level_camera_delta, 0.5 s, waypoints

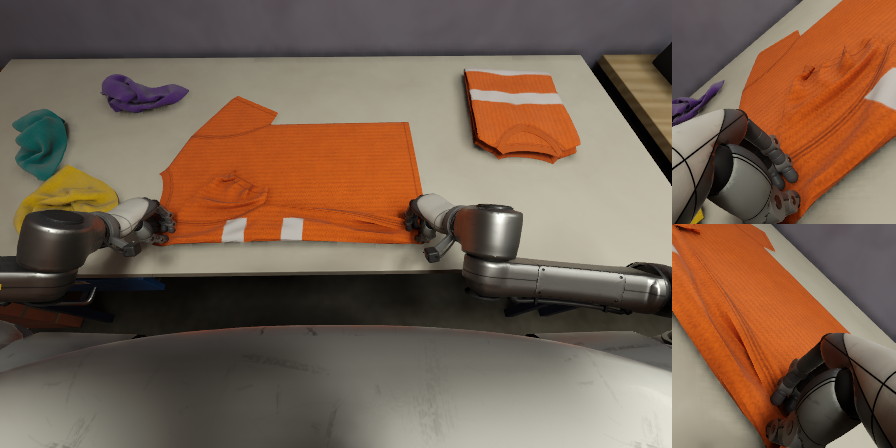R 186 589 292, 0 100 1, -34 -1 94, 15, tips 16 35 135, 25 65 136, 6 66 136, -11 66 131. L -399 591 287, 0 100 0, -6 0 -100, 7, tips 17 -40 133, 25 -63 135, 6 -64 135, -11 -59 131. Base. Head 0 62. Camera 1430, 0 88 47, 100 0 0

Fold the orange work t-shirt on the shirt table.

R491495492500498501502t500499500i501501500m501502501r500500500 L499494491499500500507t499505501i500497500m500497500r500492500 B500500500
